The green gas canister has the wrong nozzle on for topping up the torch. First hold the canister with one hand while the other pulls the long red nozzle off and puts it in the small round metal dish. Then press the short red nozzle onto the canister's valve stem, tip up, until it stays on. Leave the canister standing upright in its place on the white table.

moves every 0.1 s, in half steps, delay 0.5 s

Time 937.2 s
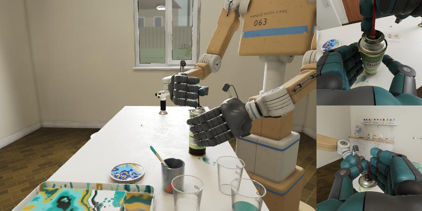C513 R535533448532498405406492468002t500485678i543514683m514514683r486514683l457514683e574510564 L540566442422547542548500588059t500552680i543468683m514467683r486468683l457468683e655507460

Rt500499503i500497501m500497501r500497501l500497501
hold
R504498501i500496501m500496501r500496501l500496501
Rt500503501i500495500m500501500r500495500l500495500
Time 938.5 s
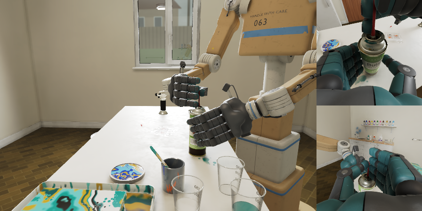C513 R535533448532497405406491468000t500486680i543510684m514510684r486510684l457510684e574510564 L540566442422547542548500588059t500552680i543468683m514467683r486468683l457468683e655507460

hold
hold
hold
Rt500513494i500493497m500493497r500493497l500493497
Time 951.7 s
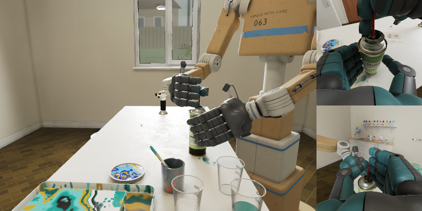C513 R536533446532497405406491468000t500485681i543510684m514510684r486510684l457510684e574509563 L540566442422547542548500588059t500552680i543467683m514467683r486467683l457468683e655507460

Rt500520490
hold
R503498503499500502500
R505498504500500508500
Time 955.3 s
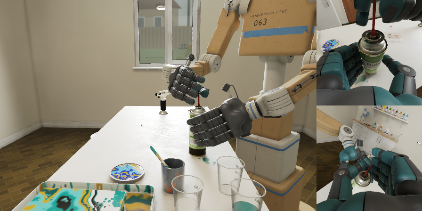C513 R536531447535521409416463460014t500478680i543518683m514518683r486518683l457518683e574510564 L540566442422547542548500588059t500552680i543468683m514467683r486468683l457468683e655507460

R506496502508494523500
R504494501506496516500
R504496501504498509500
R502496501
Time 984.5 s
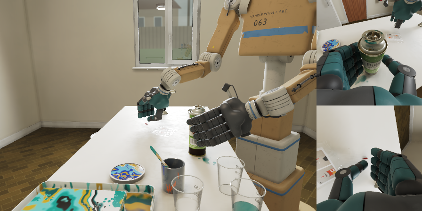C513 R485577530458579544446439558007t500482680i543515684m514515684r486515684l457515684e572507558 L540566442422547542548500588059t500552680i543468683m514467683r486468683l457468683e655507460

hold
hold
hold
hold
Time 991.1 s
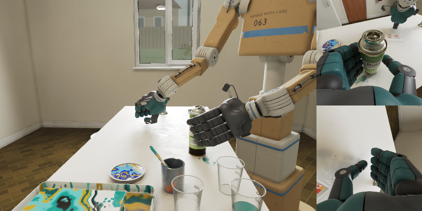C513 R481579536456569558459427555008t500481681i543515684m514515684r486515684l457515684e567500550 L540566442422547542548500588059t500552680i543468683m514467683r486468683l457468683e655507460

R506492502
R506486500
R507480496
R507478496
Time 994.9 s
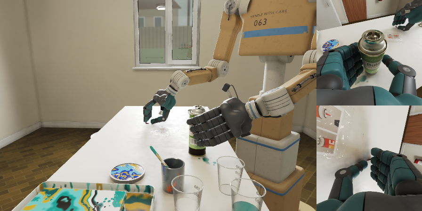C513 R489582537442580513421440516008t500481681i543515684m514515684r486515684l457515684e591518582 L540566442422547542548500588059t500552680i543468683m514467683r486468683l457468683e655507460

Rt500499500
Rt500499500
hold
hold
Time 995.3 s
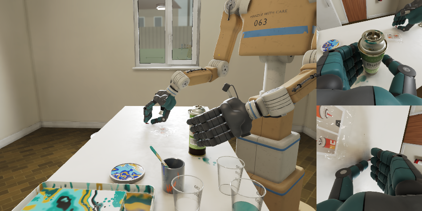C513 R489583537442580512421440516006t500483680i543515684m514515684r486515684l457515684e591518582 L540566442422547542548500588059t500552680i543468683m514467683r486468683l457468683e655507460

R502496501499498502500
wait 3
R502498501
R502500501
hold
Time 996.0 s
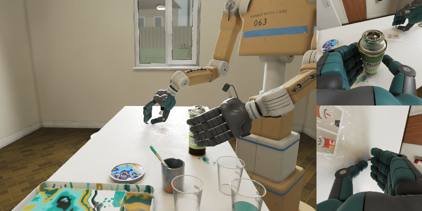C513 R489583537441580512422440516008t500482680i543515684m514515684r486515684l457515684e591519583 L540566442422547542548500588059t500552680i543468683m514467683r486468683l457468683e655507460

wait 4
R496498501t500498501
R489498503
R484498504
R484498504
hold
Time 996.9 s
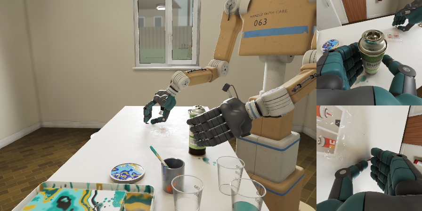C513 R489583537441580512422440516007t500482680i543515684m514515684r486515684l457515684e591519583 L540566442422547542548500588059t500552680i543468683m514467683r486468683l457468683e655507460

R498498501499500502500t500497501
R504498501501500511500
R504498501503502519500
R506498500504502522500
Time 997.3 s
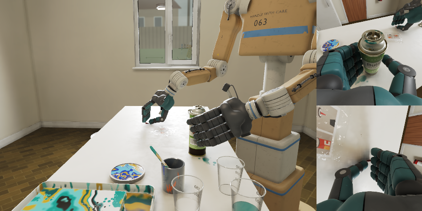C513 R486583537441580512422440516007t500482680i543515684m514515684r486515684l457515684e589518583 L540566442422547542548500588059t500552680i543468683m514467683r486468683l457468683e655507460

R504498501506500522500t500497501
R502496501
R498492501500500506500
R496490501
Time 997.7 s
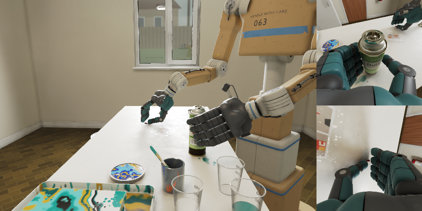C513 R485583537437577512425436516007t500482680i543515684m514515684r486515684l457515684e589518583 L540566442422547542548500588059t500552680i543468683m514467683r486468683l457468683e655507460

R497488503t500499501
Rt500501500
R502494501
hold
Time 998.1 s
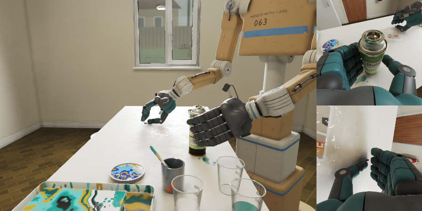C513 R485582537429569515433427514008t500481680i543515684m514515684r486515684l457515684e595519581 L540566442422547542548500588059t500552680i543468683m514467683r486468683l457468683e655507460

hold
hold
hold
hold
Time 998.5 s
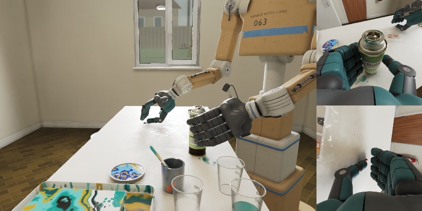C513 R484581538428568514433427514009t500480681i543515684m514515684r486515684l457515684e594519581 L540566442422547542548500588059t500552680i543468683m514467683r486468683l457468683e655507460

hold
R502494501498508501500
R502494501496516501500
R502494499493520502500
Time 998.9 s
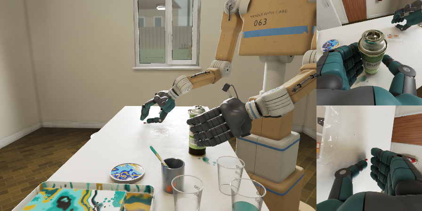C513 R484581538428568514433427514009t500480681i543515684m514515684r486515684l457515684e594519581 L540566442422547542548500588059t500552680i543468683m514467683r486468683l457468683e655507460

R504496499493522504500
R506496502493522504500
R504494501491522504500
R504494501493522502500
R502494501495518503500
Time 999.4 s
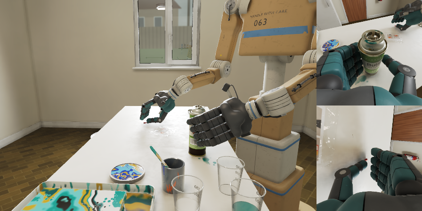C513 R484581538429568517435427519009t500481681i543515684m514515684r486515684l457515684e594519580 L540566442422547542548500588059t500552680i543468683m514467683r486468683l457468683e655507460

R500492500497510503500
R501492502
R501492502
R499492502
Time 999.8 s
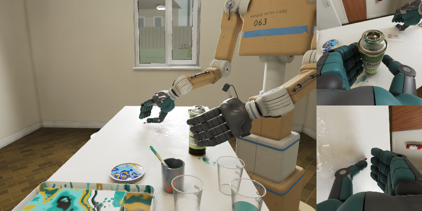C513 R484581538431568524441427535009t500481681i543515684m514515684r486515684l457515684e592518576 L540566442422547542548500588059t500552680i543468683m514467683r486468683l457468683e655507460

R499494502
R499492502
hold
hold
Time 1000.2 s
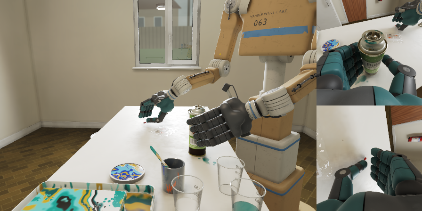C513 R484580538432567529446427541009t500481681i543515684m514515684r486515684l457515684e591518574 L540566442422547542548500588059t500552680i543468683m514467683r486468683l457468683e655507460

hold
R500496500500504500500
R499494502500508500500
R498492501500510500500
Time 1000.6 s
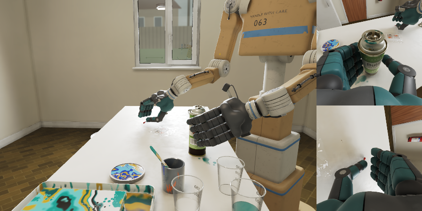C513 R484579538432567529445427541009t500481681i543515684m514515684r486515684l457515684e590518574 L540566442422547542548500588059t500552680i543468683m514467683r486468683l457468683e655507460

R498492501500510500500
R498492501500508500500
R499494502500506500500
R499494502500506500500
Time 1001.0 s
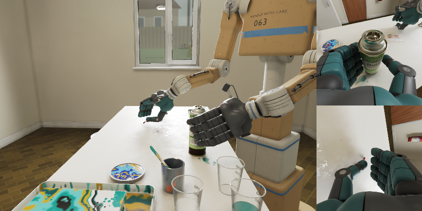C513 R484579539432567529446427542009t500481681i543515684m514515684r486515684l457515684e590517574 L540566442422547542548500588059t500552680i543468683m514467683r486468683l457468683e655507460

hold
R499494502
hold
R499496502
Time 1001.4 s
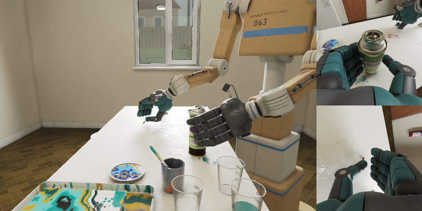C513 R483578539434568534449427546009t500481681i543515684m514515684r486515684l457515684e587516572 L540566442422547542548500588059t500552680i543468683m514467683r486468683l457468683e655507460

R499496502
hold
R500494500
hold
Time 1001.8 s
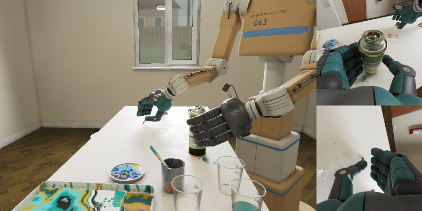C513 R482578539436568536450427547009t500481681i543515684m514515684r486515684l457515684e586516571 L540566442422547542548500588059t500552680i543468683m514467683r486468683l457468683e655507460

R501496502
hold
hold
R504492499
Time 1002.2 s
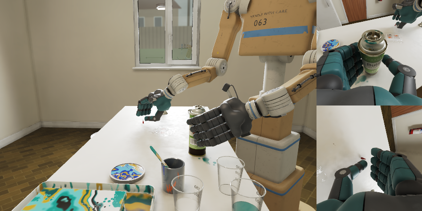C513 R481578540435568536450427547009t500481681i543515684m514515684r486515684l457515684e585516571 L540566442422547542548500588059t500552680i543468683m514467683r486468683l457468683e655507460

R507490498
R507484496
R507482498
R506486500
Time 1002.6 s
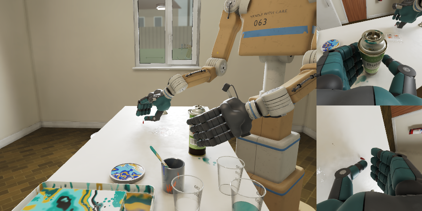C513 R481578540435568536450427547009t500481681i543515684m514515684r486515684l457515684e585516571 L540566442422547542548500588059t500552680i543468683m514467683r486468683l457468683e655507460

hold
hold
hold
hold
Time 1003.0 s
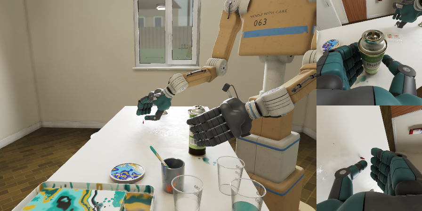C513 R482577539435568535450427547009t500481681i543515684m514515684r486515684l457515684e586516571 L540566442422547542548500588059t500552680i543468683m514467683r486468683l457468683e655507460

R500488500500490492500
R497482503499480481500
R494486507499470473500
R492496506498464468500
R493500504497460466500
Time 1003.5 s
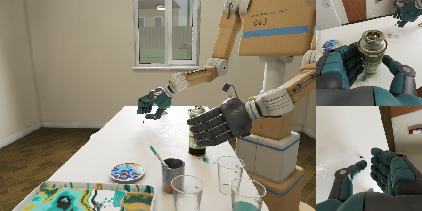C513 R482575539435568536450427547009t500481681i543515684m514515684r486515684l457515684e586516571 L540566442422547542548500588059t500552680i543468683m514467683r486468683l457468683e655507460

R493500504498458464500
R493498504499460465500
R491498504499460465500
R491498504498460464500
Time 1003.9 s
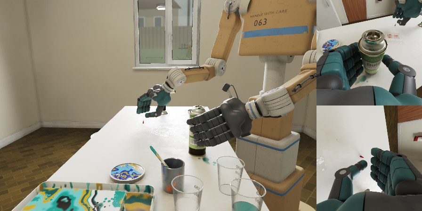C513 R482574540440575527436434539009t500481681i543515684m514515684r486515684l457515684e584516577 L540566442422547542548500588059t500552680i543468683m514467683r486468683l457468683e655507460

R493498504498460464500
R491498504498462464500
R491498502499464466500
R494496500499472475500
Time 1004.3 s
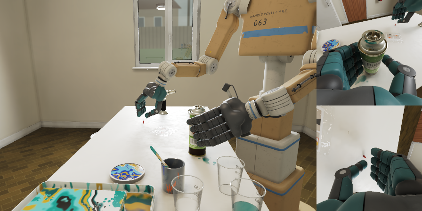C513 R480575540455589511413454516009t500481681i543515684m514515684r486515684l457515684e574513586 L540566442422547542548500588059t500552680i543468683m514467683r486468683l457468683e655507460

R498496501498480483500
R501496502498490491500
hold
R504494501500500500500
